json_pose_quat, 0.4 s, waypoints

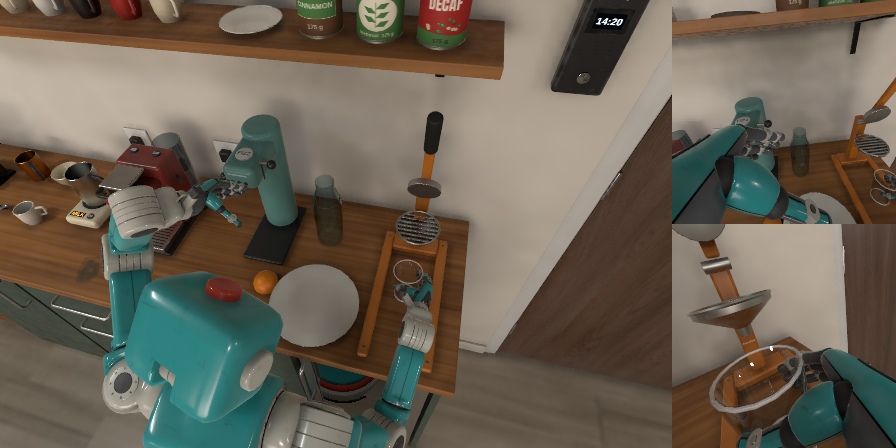R 441 -232 958, 68 62 -38, 67 -74 0, 53, tips 10 -7 81, 14 57 83, 3 56 83, -8 56 80, -18 51 72. L 316 60 1278, 25 -69 -68, -95 -32 -2, 63, tips 10 8 81, 14 -69 82, 3 -70 83, -8 -70 80, -19 -69 68. Camera -54 -240 1749, 60 22 -77, 27 -96 -6
{"right": {"position": [0.441, -0.232, 0.958], "rotation": [0.203, -0.774, -0.298, -0.520], "gripper": 0.053, "thumb": [0.010, -0.007, 0.081], "index": [0.014, 0.057, 0.083], "middle": [0.003, 0.056, 0.083], "ring": [-0.008, 0.056, 0.080], "little": [-0.018, 0.051, 0.072]}, "left": {"position": [0.316, 0.060, 1.278], "rotation": [0.224, 0.743, -0.537, 0.331], "gripper": 0.063, "thumb": [0.010, 0.008, 0.081], "index": [0.014, -0.069, 0.082], "middle": [0.003, -0.070, 0.083], "ring": [-0.008, -0.070, 0.080], "little": [-0.019, -0.069, 0.068]}}

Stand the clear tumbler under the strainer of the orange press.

{"right": {"position": [0.453, -0.233, 0.953], "gripper": 0.038, "thumb": [0.007, 0.013, 0.082], "index": [0.013, 0.034, 0.077], "middle": [0.003, 0.040, 0.080], "ring": [-0.008, 0.050, 0.080]}, "left": {"position": [0.315, 0.060, 1.278]}}
